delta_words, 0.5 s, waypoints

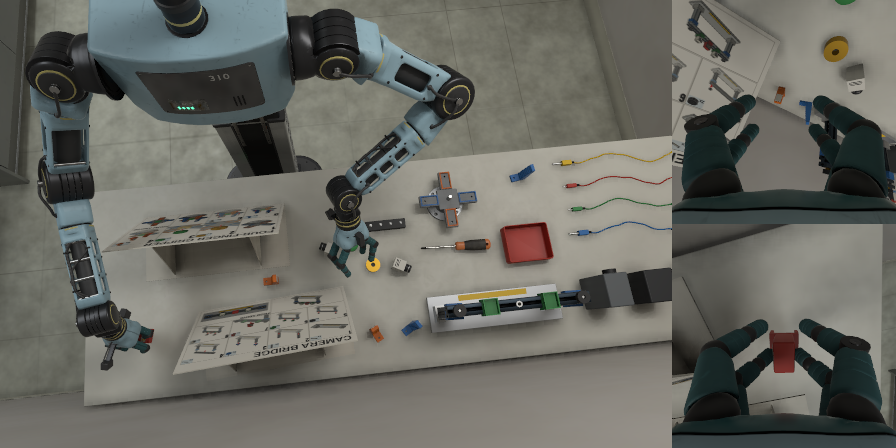R -513 1213 -25, -2 97 -24, -99 1 11, 31, tips 18 -24 131, 19 23 131, -19 17 130, -19 -17 130. L 59 1138 178, 15 82 -55, 80 23 55, 59, tips 18 38 131, 19 -37 131, -19 -37 131, -19 38 131. Base. Camera 1315, 1 97 24, 100 -1 0

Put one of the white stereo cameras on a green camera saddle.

R right 1 near 1t500500500i500501500m500483493r500517493 L left 25 down 35 away 30 tipaway 18 cw 53 tipright 37 open 1t500500500i500500500m500500500r500500500 B500500500
